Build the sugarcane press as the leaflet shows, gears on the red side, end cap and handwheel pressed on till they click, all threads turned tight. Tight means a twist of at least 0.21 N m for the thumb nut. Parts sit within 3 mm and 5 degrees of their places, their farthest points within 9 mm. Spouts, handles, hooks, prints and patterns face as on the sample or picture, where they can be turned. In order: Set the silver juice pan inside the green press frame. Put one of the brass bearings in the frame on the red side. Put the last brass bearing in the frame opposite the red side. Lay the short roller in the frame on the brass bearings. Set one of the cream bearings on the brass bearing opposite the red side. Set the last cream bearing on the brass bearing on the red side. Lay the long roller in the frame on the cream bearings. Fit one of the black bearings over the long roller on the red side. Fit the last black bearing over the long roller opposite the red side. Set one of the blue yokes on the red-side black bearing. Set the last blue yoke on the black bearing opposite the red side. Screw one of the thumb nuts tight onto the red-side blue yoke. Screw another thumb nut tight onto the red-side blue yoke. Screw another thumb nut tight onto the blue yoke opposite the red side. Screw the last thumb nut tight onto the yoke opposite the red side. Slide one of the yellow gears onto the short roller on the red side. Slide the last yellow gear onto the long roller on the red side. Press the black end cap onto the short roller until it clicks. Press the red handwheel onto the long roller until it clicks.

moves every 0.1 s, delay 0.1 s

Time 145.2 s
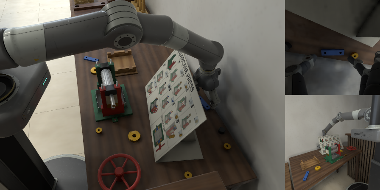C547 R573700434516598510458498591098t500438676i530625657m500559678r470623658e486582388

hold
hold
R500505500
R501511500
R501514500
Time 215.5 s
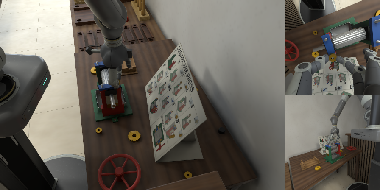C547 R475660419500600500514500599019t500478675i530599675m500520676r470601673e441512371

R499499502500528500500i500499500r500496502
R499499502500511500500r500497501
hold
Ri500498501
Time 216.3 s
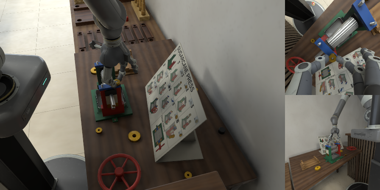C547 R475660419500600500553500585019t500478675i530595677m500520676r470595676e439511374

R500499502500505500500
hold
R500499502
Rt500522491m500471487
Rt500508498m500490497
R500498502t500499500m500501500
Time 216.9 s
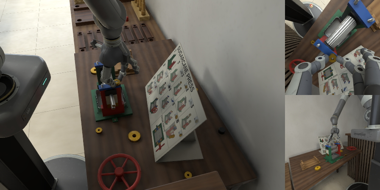C547 R475660419500600500558500582020t500478675i530595677m500521676r470595676e438511375

Rt500498500m500502500
Rt500497499m500503499
R502497500t500497499m500503500
R506493497t500494500i500515492m500505501r500514493
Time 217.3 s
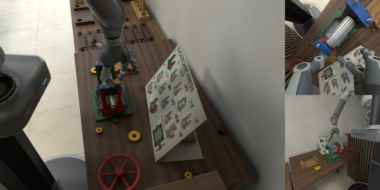C547 R475660420500600500558500581025t500474676i530595677m500523677r470595676e438511375

R516488490t500494500i500519490r500517491
R528485482t500496500i500518489m500504501r500517490
R538482476i500514490r500516489
R543481473i500510492r500514490
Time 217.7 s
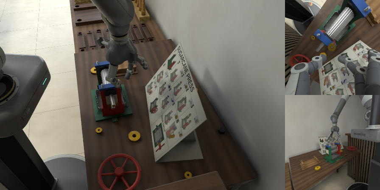C547 R481655415500600500559500581036t500469676i530611668m500527677r470610668e437510371

R545480471i500510492r500510492e508504480
R545480470
R545480469r500502498
R545480470i500501499
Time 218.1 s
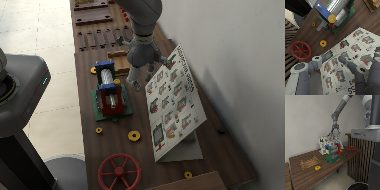C547 R501646403500600500559500581037t500468676i530624658m500529678r470623658e440511362

R545480470r500501499
R544481468
R544484467
R544487467i500502498
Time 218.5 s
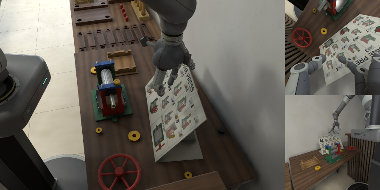C547 R523637387499600501559500581037t500468676i530623659m500529678r470624657e444514357

R544491465500499500500
R544495464500498500500
R543501461500497500500i500503497
R540508461501497500500
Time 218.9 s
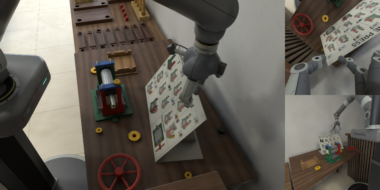C547 R542633371499600501557500582037t500468676i530623659m500529678r470624657e454522351

R537517461501496499500
R533526461501495499500
R526535464501495500500
R518542468501496500500
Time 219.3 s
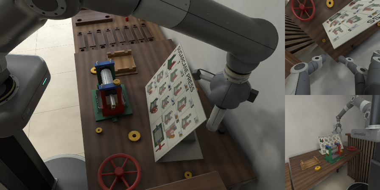C547 R557642354498600503551499586037t500468676i530623659m500529678r470624657e466536344

R508549475501496499500
R500552481501496499500
R493547489501496499500
R489542494501497499500e502514486
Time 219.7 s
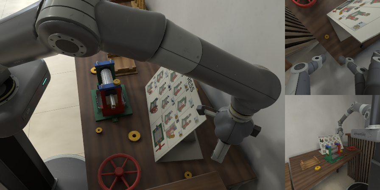C547 R560663343497600505546497589037t500468676i530622659m500529678r470624657e473550337

R485543497501496499500e501513486
R481548498500495499500e502513488
R477550499499494498500
R474547501499493497500
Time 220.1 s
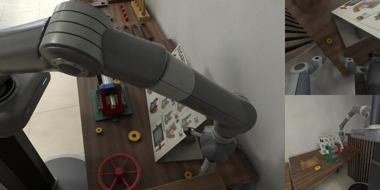C547 R553684342497600505540496592037t500468676i530622659m500529678r470624657e474557332

R477536502499493497500
R483526502499495498500
R489516502499497499500
R494509502499498499500
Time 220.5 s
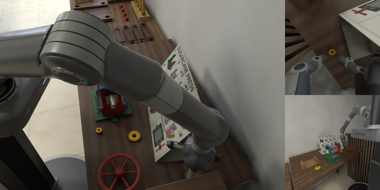C547 R544699343500600503531497595037t500468676i530622659m500529678r470624657e475560329

R497503501
hold
hold
hold
hold
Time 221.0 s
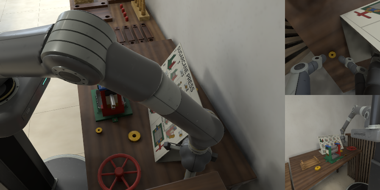C547 R543700343501600503530497595037t500468676i530622659m500529678r470624657e475560330

R500505499500502500500
R500510498500504501500
R500513498
R500512500500501500500
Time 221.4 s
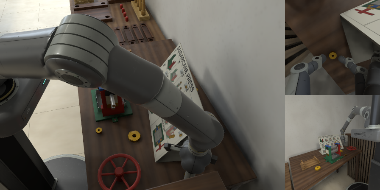C547 R543703343500600503533497594037t500468676i530622659m500529678r470624657e476561330

R499509500
R500505500
R500504500
R500503500
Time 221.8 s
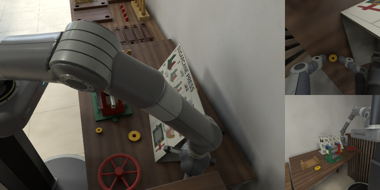C547 R543706343500600503534497594037t500468676i530622659m500529678r470624657e477564330

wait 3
Rt500504500i500502498m500496500
hold
Rt500504500m500496500
Rt500504500m500496500
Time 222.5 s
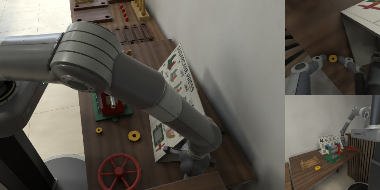C547 R543707343501600503534497594033t500470676i530622660m500526678r470624657e477565330

Rt500504500m500496500
Rt500504500m500496500
Rt500504500m500496500
Rt500501500m500499500
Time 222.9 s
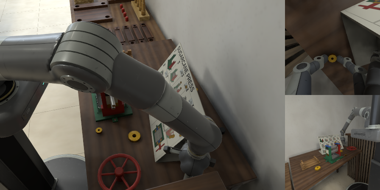C547 R543707343501600503534497594025t500474676i530621660m500523678r470624657e477565330

Rt500510497i500501499m500484494r500497503
Rt500520492i500498502m500468485r500493506
Rt500528487i500494505m500459477r500493506
Ri500492506m500461478r500492506
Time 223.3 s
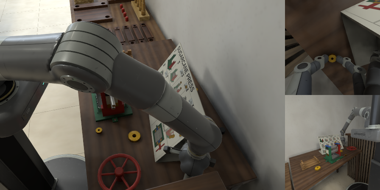C547 R543707343501600503534497594021t500476676i530620661m500520677r470622659e477565330

R500499500t500528487i500492506m500460478r500492506
R501497499i500493505r500492506
R504491499500502500500i500493504r500492505
R507483498500503501500i500494504r500492505
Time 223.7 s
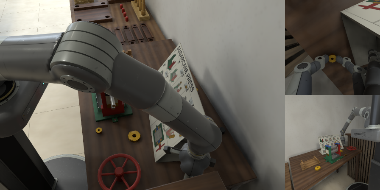C547 R543707343501600503534497594019t500477675i530612668m500520677r470612667e477565330

R511474498501504502500i500495503r500492505
R515464498501506502500i500494503r500492505
R517457498501507502500i500496502r500492504
R517454499500507503500i500496502r500495502
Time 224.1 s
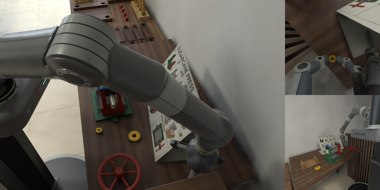C547 R547698342499600503539497592019t500477675i530605672m500520677r470604672e476560331

R516454500500506502500i500496502r500497501
R515454501500506502500r500496501
R512455501500505501500
R510458502i500497501r500498501
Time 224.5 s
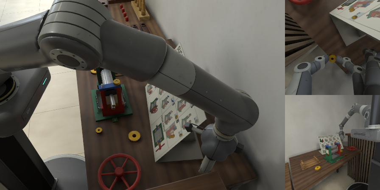C547 R555675341496600504549498587019t500477675i530599675m500520677r470597675e474554334

R507457504
R504452508
R498448514i500498501e488477508
R490450520e484473508
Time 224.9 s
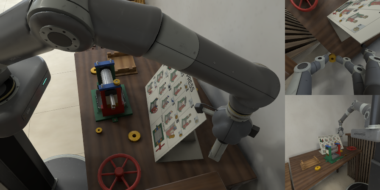C547 R558655343497600504551498586019t500477675i530596676m500520677r470595676e470546337

R480455524500500501500
R471463528
R464473532
R459482533
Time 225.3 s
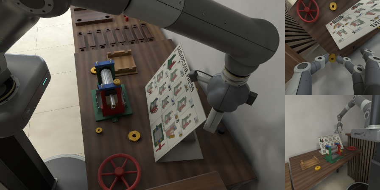C547 R552637352496600504551498586019t500477675i530595677m500520677r470595676e461531342

R456490533500497501500
R454497531500492500500
R453503530500489500500
R452506529500488500500
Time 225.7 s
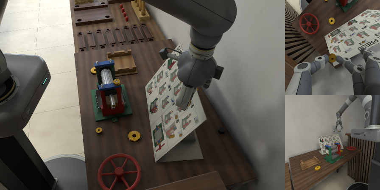C547 R534630367496600503548499588019t500477675i530595677m500520677r470595676e447518347

R452510529500486500500
R453512528501485500500
R453514528501485500500
R454515527500485499500
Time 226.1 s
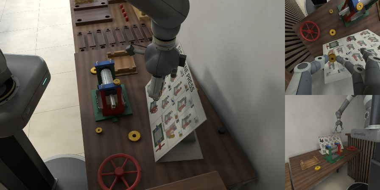C547 R511635381497600503526498596019t500477675i530594677m500520677r470595676e436510352

R454516527500485499500
R454516528501485500500
R454516529501485500500
R455516529500486499500
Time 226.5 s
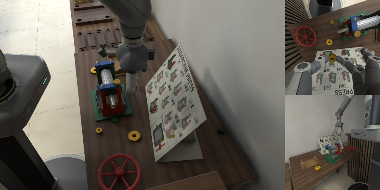C547 R490642394498600502504498600019t500477675i530594677m500520677r470595676e427506358

R456516531500486499500
R456515532501487500500
R461514529501489500500
R469513524501492500500
